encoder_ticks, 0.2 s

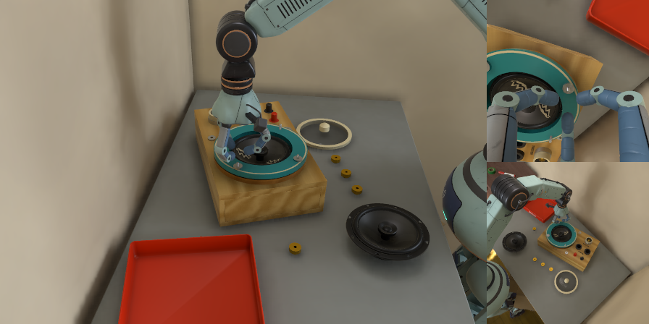R joints -15 38 83 -2 54 0, 557 154 147, 1 0 -100, 96 28 1, 28, tips 0 -22 133, 19 10 133, -19 11 132. Torso joints 318. Base. Camera 318 918 688, 23 -78 -58, -96 -28 1
1872,2482,2993,2030,2664,2046,28,0,-22,133,19,10,133,-19,11,132,318,0,0,2048

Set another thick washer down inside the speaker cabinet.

1865,2482,3000,2033,2664,2069,28,0,-22,133,19,10,133,-19,11,132,318,0,0,2048
